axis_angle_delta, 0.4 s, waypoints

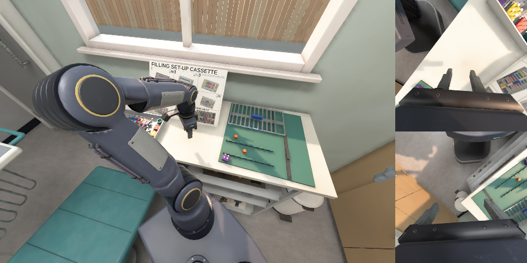R 413 -167 309, 0 0 -100, 0 100 0, 110. L 237 410 97, 0 1 -100, 25 97 1, 42. Base. Head 52 52. Camera 18 60 622, 39 49 -78, 78 -62 0

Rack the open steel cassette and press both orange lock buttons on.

right position: 0.0 0.0 0.0; rotation: 0.08 -0.99 0.09 0.1
left position: 5.9 -13.4 -0.6; rotation: -0.01 -0.01 1.00 27.4
base: 0.0 0.0 0.0
